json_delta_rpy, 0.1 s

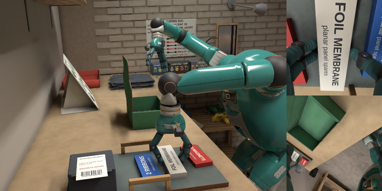R 469 -169 217, 12 43 -90, -72 -59 -38, 126, tips 0 -75 145, 12 74 147, -12 74 147. L 556 445 36, 0 -1 -100, 100 -1 0, 50, tips 0 33 145, 12 -34 146, -12 -35 146. Base. Camera 749 1202 455, -14 -95 -27, -99 16 -3

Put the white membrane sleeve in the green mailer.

{"left": {"grip": 0.45}}
